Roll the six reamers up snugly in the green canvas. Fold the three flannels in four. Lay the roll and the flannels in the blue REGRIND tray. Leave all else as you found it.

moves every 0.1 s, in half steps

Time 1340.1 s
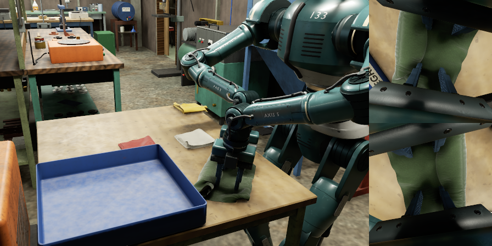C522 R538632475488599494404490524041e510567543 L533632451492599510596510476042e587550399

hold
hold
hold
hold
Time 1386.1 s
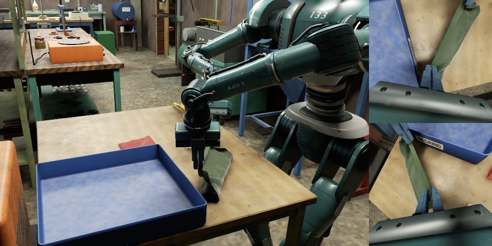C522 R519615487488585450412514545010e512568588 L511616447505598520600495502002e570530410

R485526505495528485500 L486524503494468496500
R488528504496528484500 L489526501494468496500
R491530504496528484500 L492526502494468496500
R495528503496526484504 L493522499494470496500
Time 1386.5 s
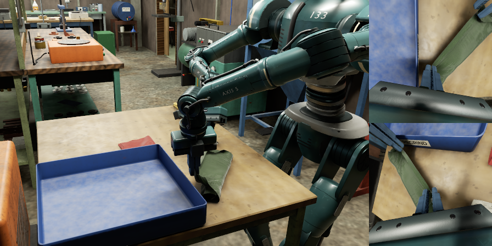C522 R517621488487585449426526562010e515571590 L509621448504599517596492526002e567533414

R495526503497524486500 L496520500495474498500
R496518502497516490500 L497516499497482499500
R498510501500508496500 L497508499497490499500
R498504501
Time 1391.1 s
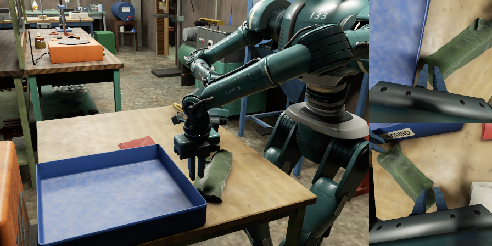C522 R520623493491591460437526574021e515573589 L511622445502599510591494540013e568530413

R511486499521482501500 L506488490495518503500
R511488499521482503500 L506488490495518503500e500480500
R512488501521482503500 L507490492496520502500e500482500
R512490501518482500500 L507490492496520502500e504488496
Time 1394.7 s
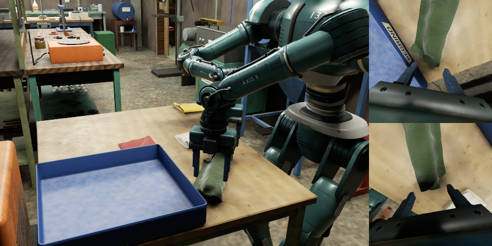C522 R531618491500600501403499524080e507567561 L520617437500600500597500475066e575523406

R503508496499500498500 L502508499
R504506498 L502508499
R502506499 L503510501500498500500
R501508497 L503510501
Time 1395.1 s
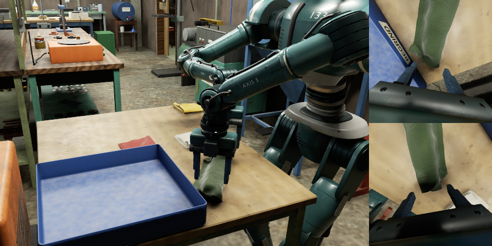C522 R532619491501600501403500524080e507567561 L520619437500600500597500476066e575524406

R501510497498500501500 L502512499
R501510497 L500512500
R500510500 L501512502e501516497
R500510500 L501510502e503514496
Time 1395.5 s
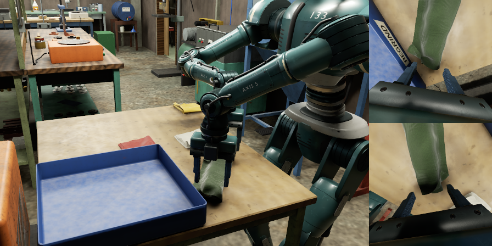C522 R532621490500600500403500524080e508568561 L520621437500600500597500476066e574526406

R500512500 L502512499e504512496
R502512499 L500512500e503516496
R502510499 L498512501
R502510499 L500512500
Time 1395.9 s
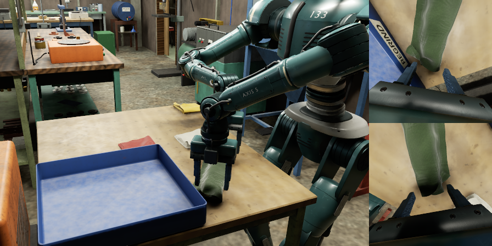C522 R532624490500600500403500524080e508569561 L520624437500600500597500476066e575529405

R500512500 L500512500
R499512498 L500510500
R499510498 L499512503
R500510500 L501512502
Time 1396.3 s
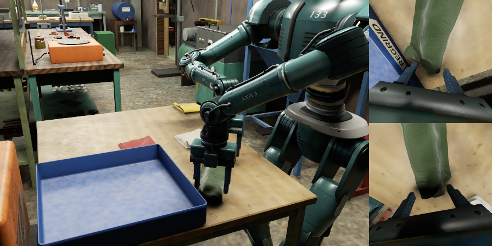C522 R532626490500600500403500524080e509570561 L520627437500600500597500476066e574531406

R500512500 L500512500
R500512500 L499510498
R500510500 L500512500
R500512500 L500512500
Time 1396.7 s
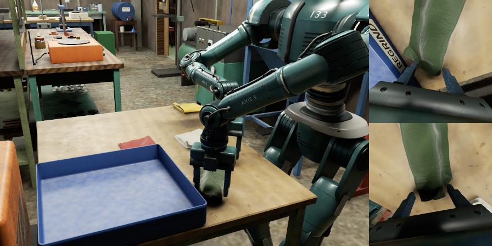C522 R532628490500600500403500524080e510571561 L520629437500600500597500476066e574533406

R501512502 L500512500
R501512502 L500512500
R500510500 L500510500
R499510498 L500508500
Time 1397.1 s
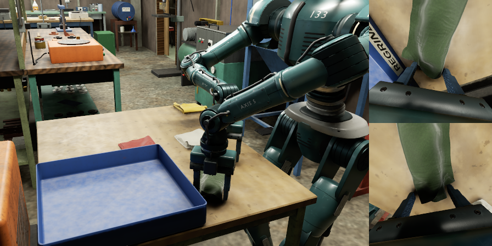C522 R532631490500600500403500524080e510572561 L520631437500600500597500476066e574534407

R499506498 L500506500
R500504500 L500504500
hold
hold
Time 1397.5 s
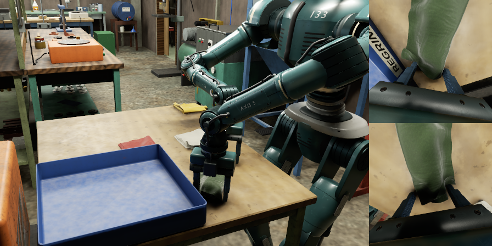C522 R532632490500600500403500524080e510572561 L520632437500600500597500476066e573535407

hold
R500500500500500500497 L500500500500500500497
hold
R500500500500500500497 L500500500500500500497
hold
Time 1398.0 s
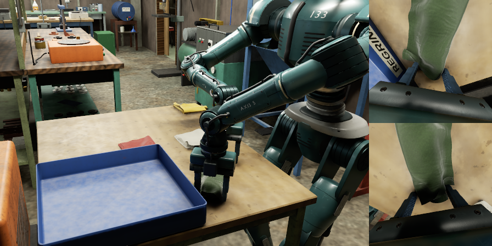C522 R532632490500600500403500524074e510572561 L520632437500600500597500476060e573535407

R500500500500500500497 L500500500500500500497
hold
R500500500500500500497 L500500500500500500497
hold
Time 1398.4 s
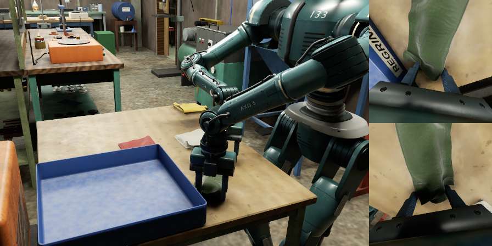C522 R532632490500600500403500524068e510572561 L520632437500600500597500476054e573535407

R500500500500500500497 L500500500500500500497
hold
R500500500500500500497 L500500500500500500497
hold
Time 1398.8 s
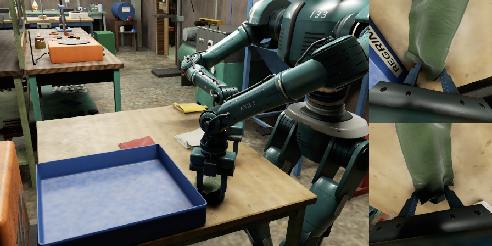C522 R532632490500600500403500524062e510572561 L520632437500600500597500476048e573535407

R500500500500500500497 L500500500500500500497
hold
R500500500500500500497 L500500500500500500497
hold
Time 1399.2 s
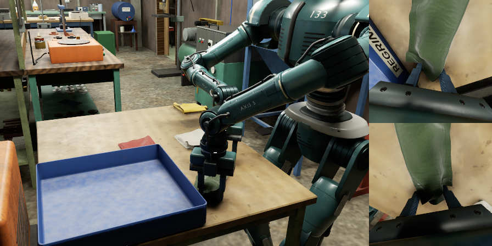C522 R532632490500600500403500524056e510572561 L520632437500600500597500476042e573535407

R502500499500500500497 L500500500500500500497
hold
R502500499500500500497 L500502500500500500497
hold
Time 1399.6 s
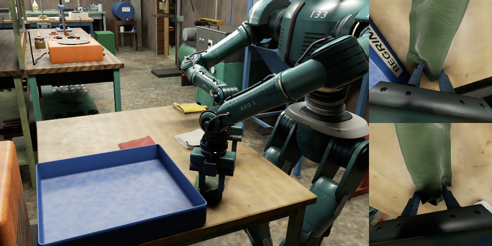C522 R532632490500600500403500525053e510572561 L520632437500600500597500476036e573535407

R500500500499500498497 L500500500500500500497
hold
R500500500500500500500 L500500500500500500497
hold
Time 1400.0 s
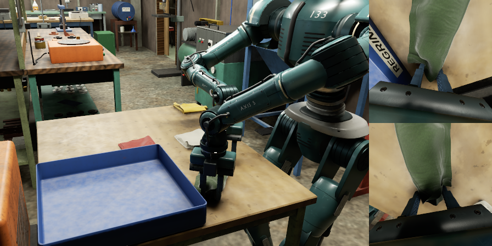C522 R532632490500600500403500525052e510572562 L520632437500600500597500476030e573535407

L500502500500500500497
hold
L500500500500500500497
hold
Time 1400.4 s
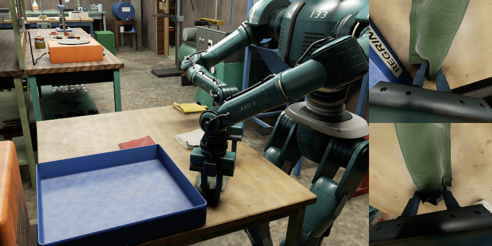C522 R532632490500600500403500525052e510572561 L520632437500600500597500476025e573535407

L500500500500500500497
hold
L500500500500500500497
hold
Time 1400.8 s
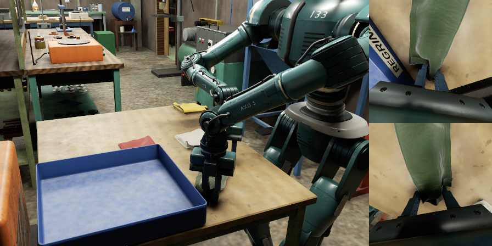C522 R532632490500600500403500525052e510572561 L520632437500600500597500476019e573535407

L500500500500500500497
hold
L500500500500500500497
hold
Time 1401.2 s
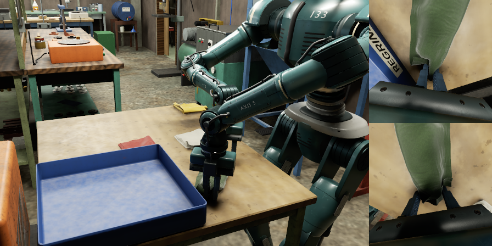C522 R532632490500600500403500525052e510572561 L520632437500600500597500476014e573535407

L500502500500500500497
hold
L500500500500500500497
hold
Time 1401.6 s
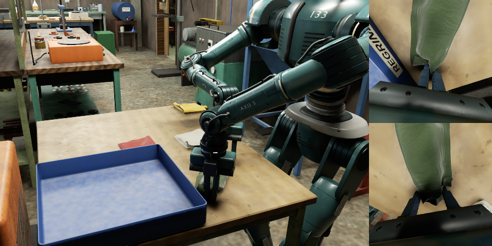C522 R532632490500600500403500525052e510572561 L520632437500600500597500476008e573535407

L502502499500500500497
hold
L500502500
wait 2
L500502500500500500507
R499500498
L498502501
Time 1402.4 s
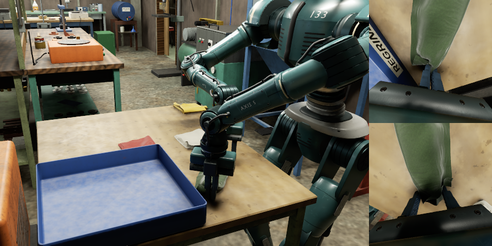C522 R532632490500600500403500525052e510572561 L520632437499600500597501476005e574535407

hold
hold
hold
L498502501
hold
hold
L498502501
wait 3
R497500499 L498502501500502500500
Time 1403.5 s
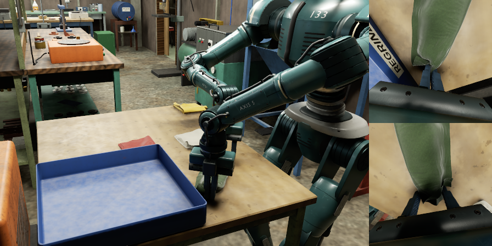C522 R532632490500600500403500525052e510572561 L520632437500600500597500476004e573535407

hold
hold
R499500498500500500497
L498502501
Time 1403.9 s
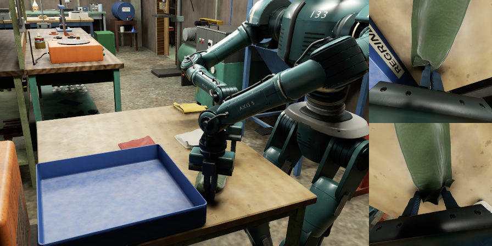C522 R532632490500600500403500525049e510572561 L520632437500600500597500475004e573535407

R499500498500500500497
hold
R498502501500500500497
L498502501
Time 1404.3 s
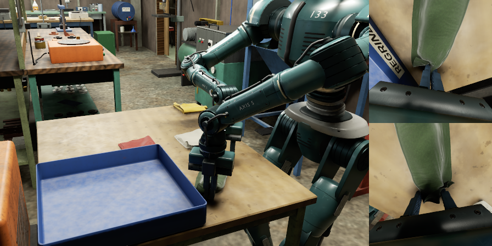C522 R532632490500600500403500525045e510572561 L519632437500600500597500475004e573535407

R500500500500500500497
R499500498
R499500498500500500497
L498504501
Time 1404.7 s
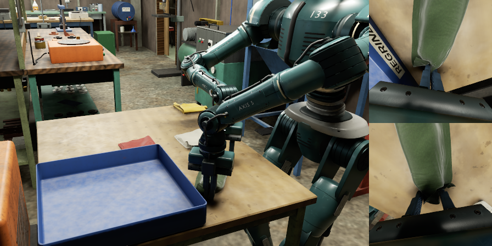C522 R532632490500600500403500525040e510572561 L519632437500600500597500475004e573535407

R498502501500500500497
hold
R500500500500500500497
R500500500e495496498 L500502500
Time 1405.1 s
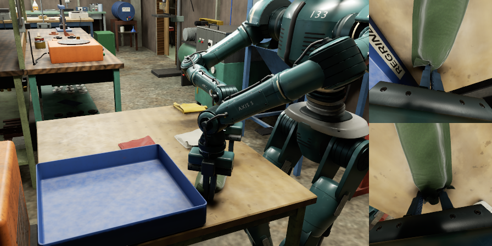C522 R532632490500600500403500525036e510572561 L519633438500600500597500475004e573536408

R500500500500500500497
hold
R500500500500500500497
hold
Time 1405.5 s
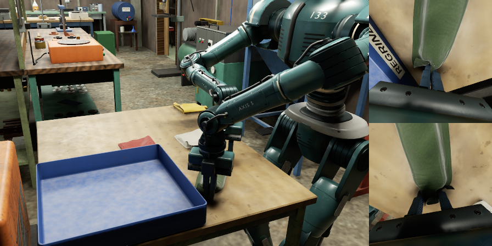C522 R532632490500600500403500525033e510572561 L519633438500600500597500475004e573536407

R500502500500500500497
hold
R498502501500500500497
hold
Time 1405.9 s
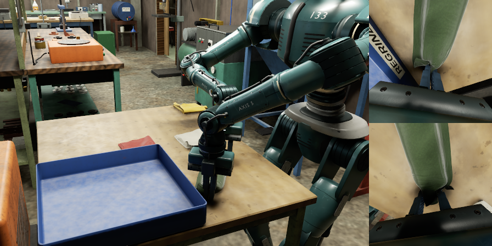C522 R532632490500600500403500525030e510572561 L519633438500600500597500475004e573536407

hold
R499500498
hold
R499500498500500500497
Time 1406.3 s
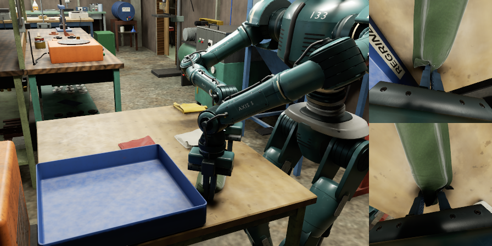C522 R532632490500600500403500525029e510572561 L519633438500600500597500475004e573536407

hold
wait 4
R500500500500500500490 L500502500502500499490
R500500500500500500490 Le496494504
R500500500500500500490
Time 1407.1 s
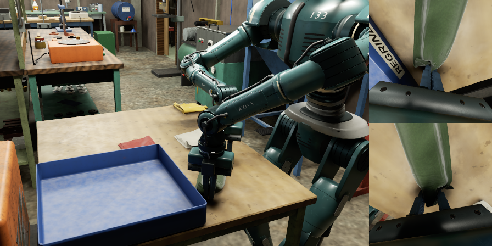C522 R532632490500600500403500525028e510571561 L519633438500600501597500475004e573535408

hold
hold
hold
hold
hold
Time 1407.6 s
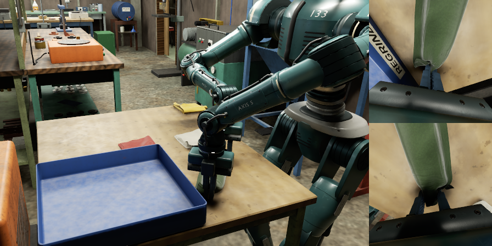C522 R532632490500600500403500525028e510571561 L519633438500600501597500475004e572535408

hold
hold
hold
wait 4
L500500500
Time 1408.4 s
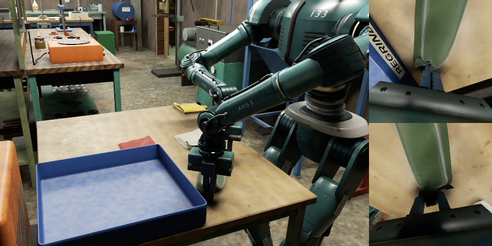C522 R532632490500600500403500525028e510571561 L519633438500600501597500475004e572535408

R499498498500498500500 L501498502
R499496498 L501496502
R499494498 L500494500
R500492500 L500494500
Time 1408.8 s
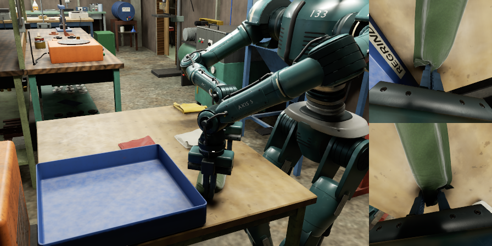C522 R531631490500600500403500525028e510571561 L519632438500600500597500475004e572534408

R502492499 L500494500497500499500
R501494497 L500494500
R501494497498498501500 L499492503
R499492498 L501492502
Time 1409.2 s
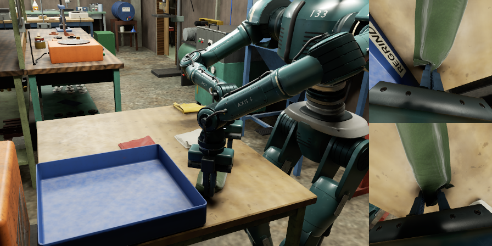C522 R532630490500600500403500524027e510570561 L519631438500600499597499475004e572533408

R500492500 L501492502
R500492500 L500492500
R500492500 L498490501
R500492500 L501490502
